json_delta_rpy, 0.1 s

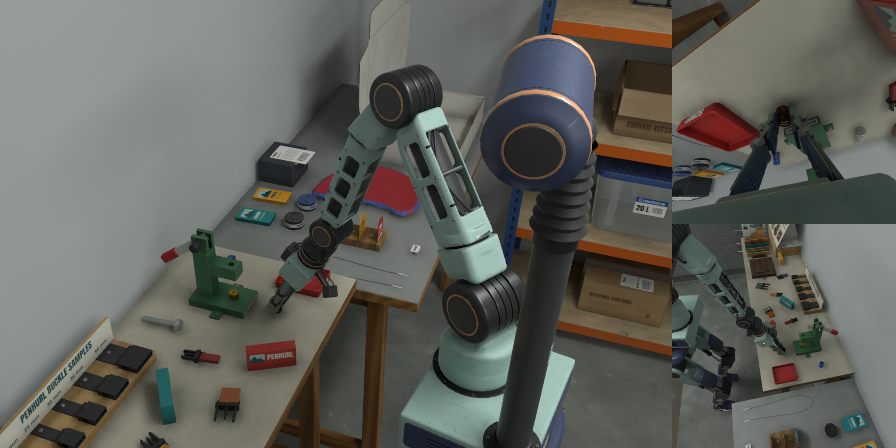R 514 -108 35, 49 -3 -87, 7 100 1, 21. Base. Camera -209 946 1121, 40 -72 -57, -87 -49 1

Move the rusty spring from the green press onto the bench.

{"arm": {"grip": 0.00}}
